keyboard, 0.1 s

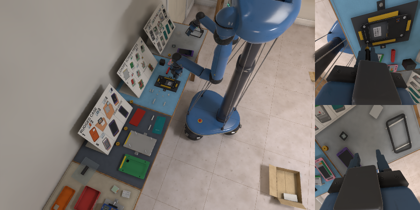R 244 1373 1611, -27 93 24, 65 -1 76, 50. L 94 1426 1145, 0 100 0, -71 0 70, 16. Base. Camera 1518, -3 85 52, 100 4 0

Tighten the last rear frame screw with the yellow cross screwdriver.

L> d1 s1 e13 x16
